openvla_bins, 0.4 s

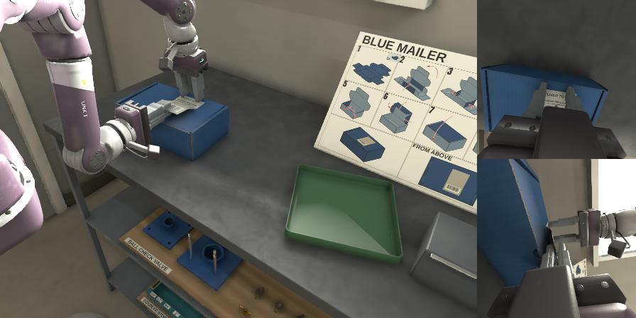R -179 -121 795, 52 -51 68, 4 -79 -62, 10. L -123 -173 873, 4 70 71, 85 36 -39, 39. Base. Camera 505, 4 -79 -62

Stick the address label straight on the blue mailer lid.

121 131 117 126 128 128 41 128 128 128 128 128 128 107 128 128 128
